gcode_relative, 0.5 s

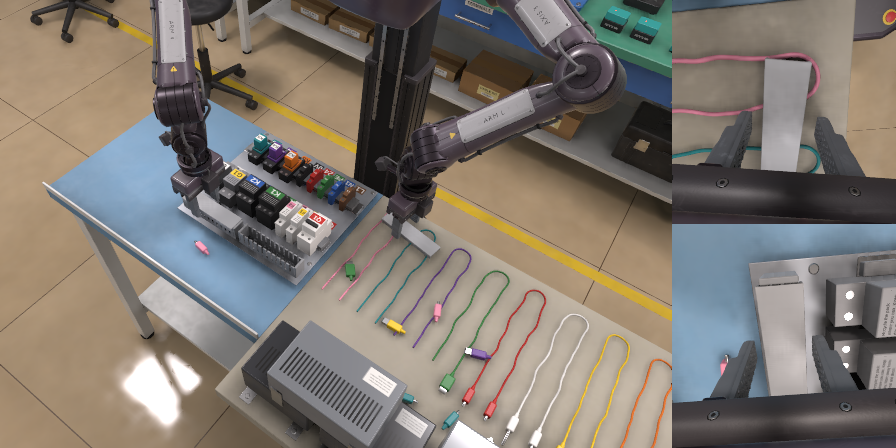R 540 -115 857, 0 0 -100, -100 0 0, 50. L 296 271 822, 0 0 -100, -98 18 0, 57. Base. Camera 1030 537 1813, -51 -32 -80, -57 82 4

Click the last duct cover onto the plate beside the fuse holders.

T2 G91 G1 X-0.4 Y-0.3 Z-6.6 A-0.4 B-0.2 C0.0 S16.7
